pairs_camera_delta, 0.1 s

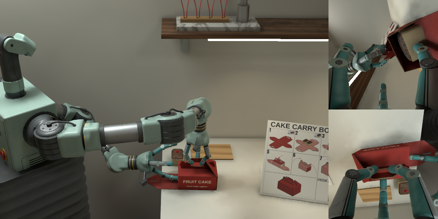R 133 205 1680, 1 88 48, -77 -30 56, 28, tips 0 -22 147, 19 11 147, -19 11 146. L 37 214 1691, 98 -4 -18, 12 88 46, 142, tips 0 82 146, 71 -41 147, -71 -41 146. Base. Camera 1102, 0 -88 -48

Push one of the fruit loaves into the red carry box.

R: position x=+0 y=+0 z=+0 grip=+1 thumb thumb_x=+0 thumb_y=+0 thumb_z=+0 index index_x=+0 index_y=+0 index_z=+0 middle middle_x=+0 middle_y=+0 middle_z=+0 | L: position x=+13 y=+0 z=-1 rotation rx=-0.1 ry=+0.1 rz=+0.0 grip=-1 thumb thumb_x=+0 thumb_y=+1 thumb_z=+1 index index_x=+0 index_y=+0 index_z=+0 middle middle_x=+0 middle_y=+0 middle_z=+0 | base forward=+0 left=+0 turn_left=+0.0
